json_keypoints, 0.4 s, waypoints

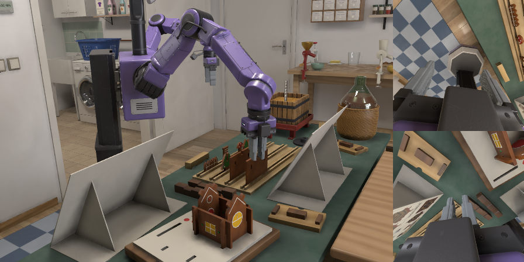R 372 -643 209, -1 8 -100, -99 -12 0, 17. L 423 164 310, 0 0 -100, -1 -100 0, 94. Camera -14 -1664 625, 18 94 -29, 98 -20 -4
{"right": {"points": [372.8, -652.3, 329.0, 390.0, -640.6, 209.4, 353.4, -645.1, 209.4]}, "left": {"points": [423.6, 164.7, 429.6, 422.7, 107.2, 309.9, 424.2, 221.2, 309.4]}}

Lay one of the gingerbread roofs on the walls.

{"right": {"points": [475.6, -562.3, 393.8, 500.2, -549.8, 275.5, 465.8, -536.3, 275.6]}, "left": {"points": [423.3, 164.5, 429.1, 422.2, 106.8, 309.4, 423.7, 220.7, 308.7]}}
